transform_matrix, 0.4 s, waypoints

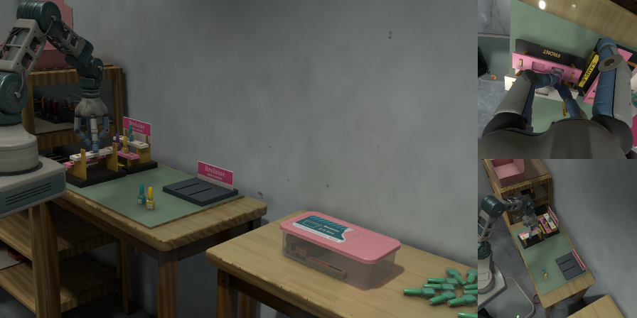R 562 192 132, 0 0 -100, 75 -66 0, 7, tips 0 -13 157, 98 0 156, 0 13 157, -99 0 155. Camera -843 -1136 635, 85 45 -28, 48 -88 4
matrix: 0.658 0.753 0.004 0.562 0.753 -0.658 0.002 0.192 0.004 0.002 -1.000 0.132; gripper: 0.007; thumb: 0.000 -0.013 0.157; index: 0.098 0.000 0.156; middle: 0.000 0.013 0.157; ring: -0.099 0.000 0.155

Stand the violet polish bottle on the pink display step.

matrix: 0.665 0.747 0.005 0.562 0.747 -0.665 0.002 0.192 0.005 0.003 -1.000 0.126; gripper: 0.008; thumb: 0.000 -0.015 0.157; index: 0.097 0.000 0.156; middle: 0.000 0.014 0.157; ring: -0.098 0.000 0.156
